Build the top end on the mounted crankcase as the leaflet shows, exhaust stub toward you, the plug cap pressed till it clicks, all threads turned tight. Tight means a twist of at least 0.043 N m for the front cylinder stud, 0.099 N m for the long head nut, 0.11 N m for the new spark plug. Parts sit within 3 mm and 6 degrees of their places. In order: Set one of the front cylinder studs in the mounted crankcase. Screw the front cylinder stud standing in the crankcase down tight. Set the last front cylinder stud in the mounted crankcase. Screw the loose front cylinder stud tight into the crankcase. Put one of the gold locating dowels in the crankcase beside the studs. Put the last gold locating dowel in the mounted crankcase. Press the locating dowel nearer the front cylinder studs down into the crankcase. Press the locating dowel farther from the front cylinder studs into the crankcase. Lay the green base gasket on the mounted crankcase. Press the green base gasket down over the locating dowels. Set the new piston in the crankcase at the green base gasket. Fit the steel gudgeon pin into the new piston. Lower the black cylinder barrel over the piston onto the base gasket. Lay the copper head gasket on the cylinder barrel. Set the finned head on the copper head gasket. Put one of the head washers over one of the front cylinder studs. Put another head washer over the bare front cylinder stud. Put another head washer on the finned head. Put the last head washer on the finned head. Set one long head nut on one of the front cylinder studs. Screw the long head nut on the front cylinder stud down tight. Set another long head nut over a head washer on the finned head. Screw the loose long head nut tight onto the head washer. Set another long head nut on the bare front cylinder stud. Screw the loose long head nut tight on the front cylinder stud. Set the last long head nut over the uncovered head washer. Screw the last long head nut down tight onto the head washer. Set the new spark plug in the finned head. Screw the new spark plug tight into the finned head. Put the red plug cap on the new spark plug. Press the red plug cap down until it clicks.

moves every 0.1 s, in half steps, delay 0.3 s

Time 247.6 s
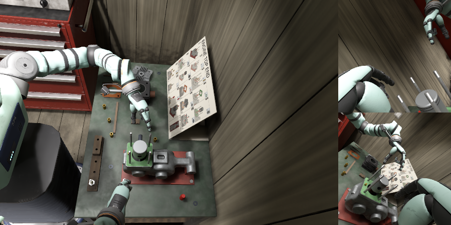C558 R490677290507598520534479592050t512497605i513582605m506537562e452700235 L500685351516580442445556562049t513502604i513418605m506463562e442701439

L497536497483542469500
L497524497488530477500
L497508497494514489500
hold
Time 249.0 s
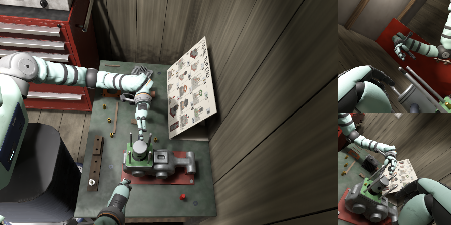C558 R490677290507598520534479592050t512497605i513582605m506537562e452700235 L501696347509564424492577564050t513503604i513419605m506463562e440718425

L497494486
L497494486
L498494484
L499496482
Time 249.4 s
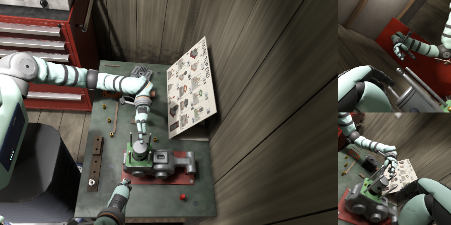C558 R490677290507598520534479592050t512497605i513582605m506537562e452700235 L501695343509564424492577564050t513503604i513419605m506463562e441718423

L498496484
L497496486
L497496488
L497496492
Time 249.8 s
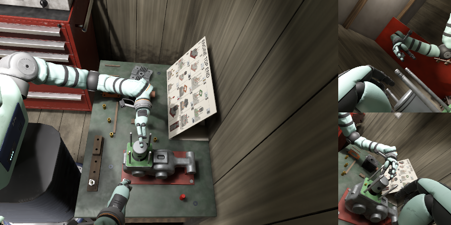C558 R490677290507598520534479592050t512497605i513582605m506537562e452700235 L501695340509564424492577564050t513503604i513419605m506463562e442718421

hold
L498498499
hold
hold
